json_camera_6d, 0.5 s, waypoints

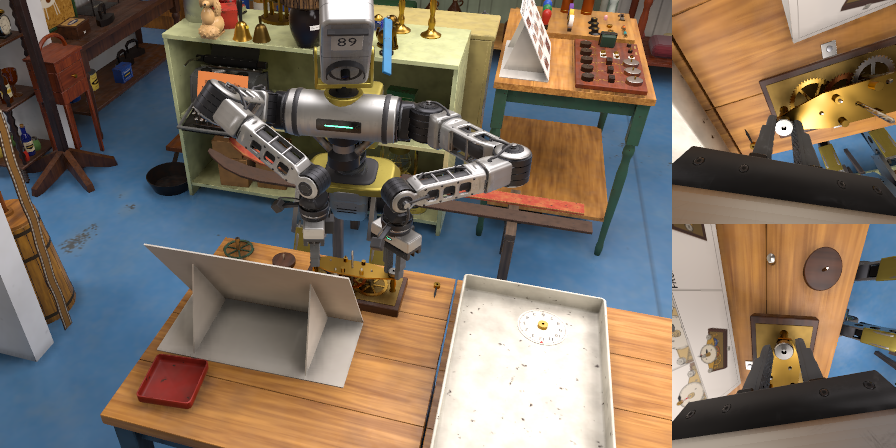R -49 76 1513, 0 80 60, 0 -60 80, 32. L 133 107 1469, 1 80 59, -69 -43 59, 22. Base. Camera 1049, 0 -80 -59
{"right": {"position": [-0.049, 0.076, 1.513], "rotation": [-1.000, 0.004, -0.001, -0.004, -0.595, 0.804], "gripper": 0.032}, "left": {"position": [0.133, 0.107, 1.469], "rotation": [-0.727, 0.411, -0.550, -0.687, -0.428, 0.587], "gripper": 0.022}, "base": [0.000, 0.000, 0.000]}

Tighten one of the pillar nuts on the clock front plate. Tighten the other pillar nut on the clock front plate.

{"right": {"position": [-0.049, 0.076, 1.513], "rotation": [-1.000, 0.015, -0.016, -0.022, -0.595, 0.803], "gripper": 0.032}, "left": {"position": [0.133, 0.107, 1.469], "rotation": [-0.714, 0.419, -0.561, -0.700, -0.420, 0.577], "gripper": 0.033}, "base": [0.000, 0.000, 0.000]}
